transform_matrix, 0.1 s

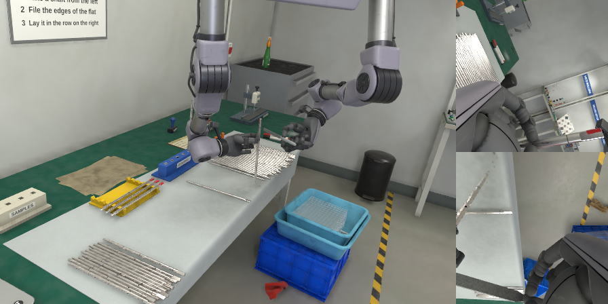R 117 -80 244, -28 96 -1, -29 -9 -95, 0, tips 15 34 109, 21 52 110, 5 45 62, -12 43 55, -28 40 51. L 223 -47 207, -30 -93 21, -91 35 24, 0, tips 15 -37 108, 21 -54 109, 5 -45 63, -12 -43 56, -28 -40 51. Base. Camera -938 417 646, 89 -27 -38, -24 -96 11
right matrix: 0.917 -0.289 -0.276 0.117 0.260 -0.091 0.961 -0.080 -0.303 -0.953 -0.009 0.244; gripper: 0.000; thumb: 0.015 0.034 0.109; index: 0.021 0.052 0.110; middle: 0.005 0.045 0.062; ring: -0.012 0.043 0.055; little: -0.028 0.040 0.051
left matrix: 0.293 -0.908 -0.300 0.223 0.117 0.345 -0.931 -0.047 0.949 0.237 0.207 0.207; gripper: 0.000; thumb: 0.015 -0.037 0.108; index: 0.021 -0.054 0.109; middle: 0.005 -0.045 0.063; ring: -0.012 -0.043 0.056; little: -0.028 -0.040 0.051
base: 0.000 0.000 0.000

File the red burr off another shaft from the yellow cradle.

right matrix: 0.917 -0.289 -0.276 0.117 0.260 -0.091 0.961 -0.080 -0.303 -0.953 -0.008 0.244; thumb: 0.019 0.046 0.103; index: 0.020 0.041 0.102
left matrix: 0.294 -0.907 -0.303 0.221 0.111 0.347 -0.931 -0.047 0.949 0.240 0.202 0.201; thumb: 0.017 -0.046 0.105; index: 0.020 -0.044 0.103
